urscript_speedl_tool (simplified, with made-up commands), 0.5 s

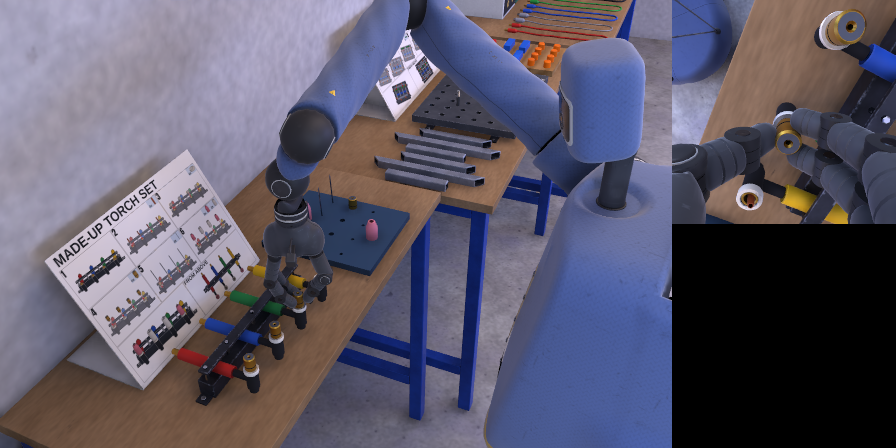R -117 910 1052, 0 100 0, -100 0 7, 8, tips 0 -16 177, 15 14 178, -15 13 177. Base. Camera 998, -3 58 81, 100 5 0

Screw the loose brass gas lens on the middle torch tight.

speedl(in_tool([-0.006, 0.003, 0.001, 0.00, 0.00, -1.55]), a=5)
rq_move(212)
set_thumb([0.000, -0.022, 0.001])
set_index([0.000, 0.024, 0.000])
set_middle([0.000, 0.027, 0.002])
set_base([0.000, 0.000, 0.000])
